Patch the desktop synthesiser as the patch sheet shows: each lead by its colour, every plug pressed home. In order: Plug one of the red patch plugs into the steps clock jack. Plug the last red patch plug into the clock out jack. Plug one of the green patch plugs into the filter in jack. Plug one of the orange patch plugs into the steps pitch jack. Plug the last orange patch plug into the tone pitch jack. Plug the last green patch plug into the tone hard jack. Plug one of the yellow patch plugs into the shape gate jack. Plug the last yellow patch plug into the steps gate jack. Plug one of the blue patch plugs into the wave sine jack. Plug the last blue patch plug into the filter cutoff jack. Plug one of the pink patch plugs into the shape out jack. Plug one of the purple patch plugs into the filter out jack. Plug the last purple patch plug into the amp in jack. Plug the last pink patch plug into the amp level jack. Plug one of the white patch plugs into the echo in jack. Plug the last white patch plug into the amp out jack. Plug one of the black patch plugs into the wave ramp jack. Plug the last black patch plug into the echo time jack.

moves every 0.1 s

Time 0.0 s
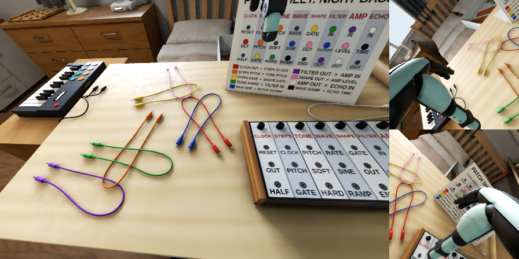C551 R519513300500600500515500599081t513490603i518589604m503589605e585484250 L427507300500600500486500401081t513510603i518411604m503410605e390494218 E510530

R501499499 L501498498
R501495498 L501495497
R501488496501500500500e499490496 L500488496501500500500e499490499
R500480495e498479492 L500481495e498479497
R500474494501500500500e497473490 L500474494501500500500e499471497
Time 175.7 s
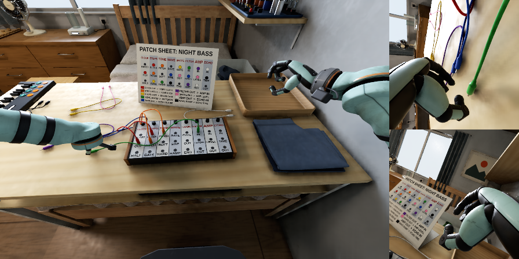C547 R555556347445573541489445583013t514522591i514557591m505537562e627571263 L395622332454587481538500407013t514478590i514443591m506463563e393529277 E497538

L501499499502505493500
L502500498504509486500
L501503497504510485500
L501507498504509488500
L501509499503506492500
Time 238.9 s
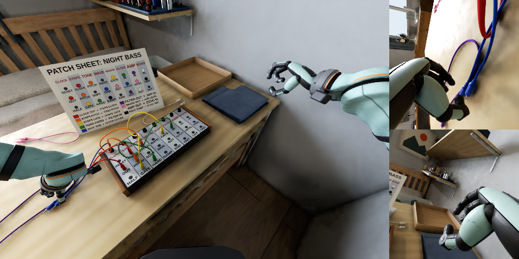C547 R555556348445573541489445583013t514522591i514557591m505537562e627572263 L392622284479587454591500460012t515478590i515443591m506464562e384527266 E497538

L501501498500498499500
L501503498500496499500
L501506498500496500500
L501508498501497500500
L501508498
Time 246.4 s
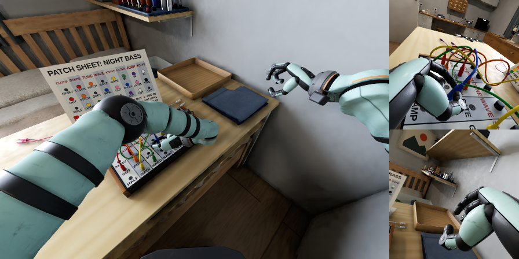C547 R554557348445573541489445583013t514522591i514557591m505537562e627572263 L464610336428547550557500582002t514471590i517453592m506462552e467547297 E497538

hold
hold
L498500500501500501500
L497501502502500502500
L497501503502500503500
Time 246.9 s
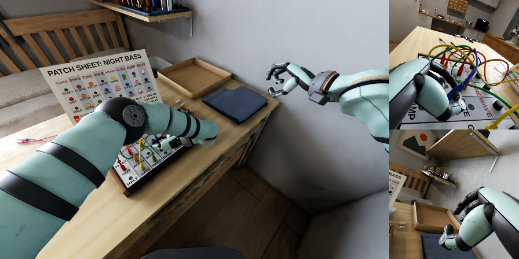C547 R554557348445573541489445583013t514522591i514557591m505537562e627572264 L464611336427545551557500582002t514471590i517453592m506462552e467548297 E497538

L498501503502500503500
L498501503502500502500
L498501502502501501500
hold
hold
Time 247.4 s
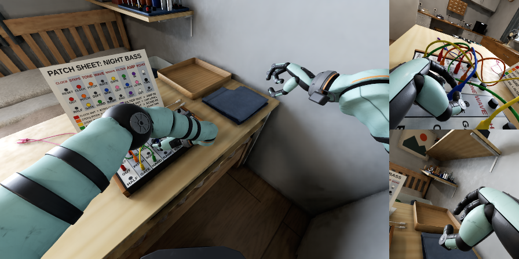C547 R554557348445573541489445583013t514522591i514557591m505537562e627572263 L463612338426541553558500582002t514471590i517453592m506462552e469551297 E497538

hold
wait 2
L498499499
L497501499t503491496
L497501498
L497501498
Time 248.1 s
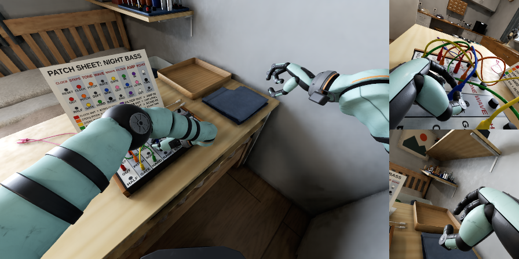C547 R554557348445573541489445583013t514522591i514557591m505537562e627572263 L462613338426541553558500582002t515471590i517453592m506462552e468551297 E497538

L497501498
L497501498
hold
hold
L499500499t500489494i501511493m500501501
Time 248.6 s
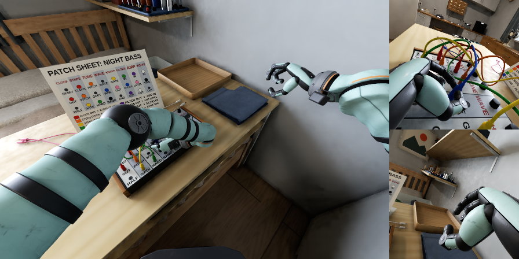C547 R554557348445573541489445583013t514522591i514557591m505537562e627572264 L462614338426541553558500582002t516472590i517453592m506462552e468551297 E497538

L500500499t501487493i502513492
L501500498t501485492i502514491
L503499496t501483491i503516489
L504499495t501482490i504517488
L504500496t501481489i504518487
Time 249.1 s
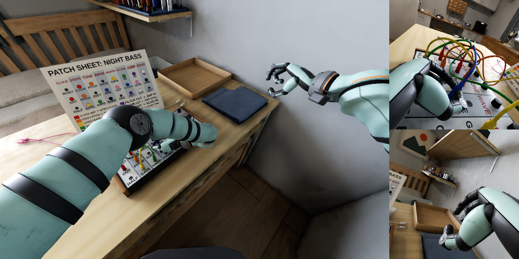C547 R554557348445573541489445583013t514522591i514557591m505537562e627572264 L463614337426541553558500582000t516471590i515453592m506463553e469551297 E497538

L502499497t501483490i504517488
Lt501482489i504518487
hold
hold
hold
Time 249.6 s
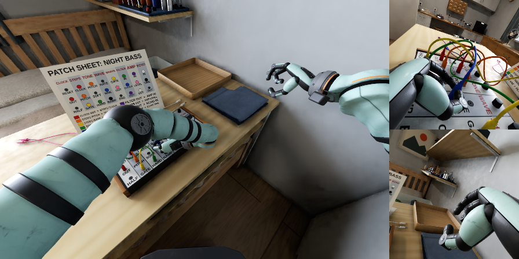C547 R554557348445573541489445583013t514522591i514557591m505537562e627572264 L464614337426541553558500582000t517471590i516453592m506463553e469551297 E497538

hold
hold
L500498499
L500496499
L499495499t500483490i504517488
L497495499t500488493i503513492m500499499
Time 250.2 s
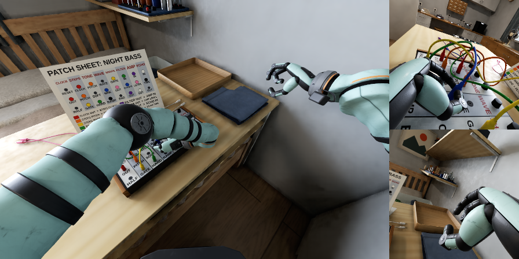C547 R554557348445573541489445583013t514522591i514557591m505537562e627572263 L464613337426541553558500582000t516471590i515453592m506463553e469550296 E497538

L496497499t499492496i502509495
L497498499
hold
hold
hold
